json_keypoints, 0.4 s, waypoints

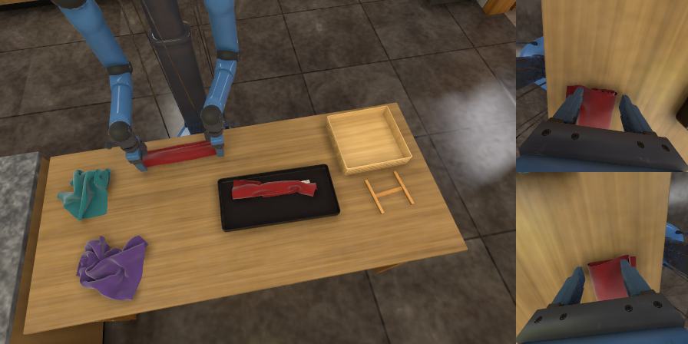R 350 -205 22, 0 0 -100, -100 0 0, 66. L 343 125 22, 0 0 -100, 100 0 0, 66. Base. Camera 1028 191 1121, -44 6 -90, 18 98 -2
{"right": {"points": [350.2, -204.7, 142.4, 392.9, -204.7, 22.4, 307.4, -204.9, 22.4]}, "left": {"points": [342.8, 124.7, 142.0, 385.8, 124.4, 22.0, 299.8, 124.8, 22.0]}, "base": [0.0, 0.0, 0.000]}

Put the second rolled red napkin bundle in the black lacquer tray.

{"right": {"points": [349.1, -204.5, 134.5, 392.9, -204.7, 14.9, 307.3, -204.9, 14.2]}, "left": {"points": [342.1, 124.6, 133.9, 386.0, 124.5, 14.2, 300.0, 124.9, 13.5]}, "base": [-0.2, 0.0, 0.000]}
